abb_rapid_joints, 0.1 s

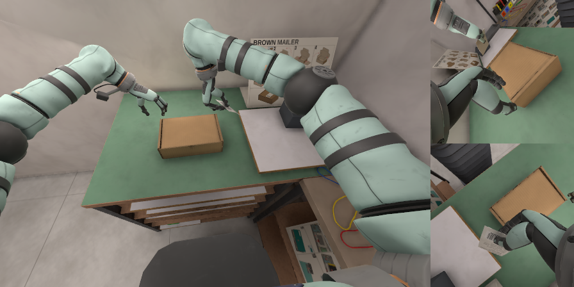R joints 100 26 -68 58 143 -144 12, 553 -106 175, -3 -77 -63, -18 63 -76, 0, tips 12 33 103, 16 41 104, 3 43 104. L joints 84 46 -62 58 145 -91 -41, 608 149 122, 0 -2 -100, 6 100 -2, 44, tips 13 -11 104, 18 -68 105, 4 -67 105. Torso joints 210. Base. Head -8 44. Camera 161 -10 503, 59 -10 -80, -14 -99 2
T_ROB_R: MoveAbsJ [99.5,26.4,-68.4,57.5,143.4,-143.9,11.7], vmax, fine, tool0;
T_ROB_R: g_MoveTo 0.0;
T_ROB_R: Set_thumb [12.2,32.8,103.4];
T_ROB_R: Set_index [15.9,40.7,104.5];
T_ROB_R: Set_middle [3.0,43.0,104.1];
T_ROB_L: MoveAbsJ [84.2,46.3,-61.9,58.3,144.9,-91.4,-41.5], vmax, fine, tool0;
T_ROB_L: g_MoveTo 44.2;
T_ROB_L: Set_thumb [12.9,-10.8,104.4];
T_ROB_L: Set_index [17.7,-67.6,105.2];
T_ROB_L: Set_middle [3.7,-67.5,105.1];
Set_torso [210.1];
Set_base [0.0,0.0,0.0];
Set_head [-7.9,43.9];

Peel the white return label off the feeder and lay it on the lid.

T_ROB_R: MoveAbsJ [99.8,22.9,-68.0,62.3,138.3,-142.0,-0.7], vmax, fine, tool0;
T_ROB_R: Set_thumb [16.4,42.2,100.2];
T_ROB_R: Set_index [16.3,32.3,101.2];
T_ROB_R: Set_middle [3.3,40.9,103.1];
T_ROB_L: MoveAbsJ [84.1,46.2,-61.9,58.1,144.9,-91.4,-41.6], vmax, fine, tool0;
T_ROB_L: g_MoveTo 44.3;
T_ROB_L: Set_thumb [13.0,-10.7,104.4];
T_ROB_L: Set_index [17.7,-67.5,105.2];
T_ROB_L: Set_middle [3.7,-67.0,105.2];
Set_base [0.0,0.1,0.0];
Set_head [-7.8,44.0];
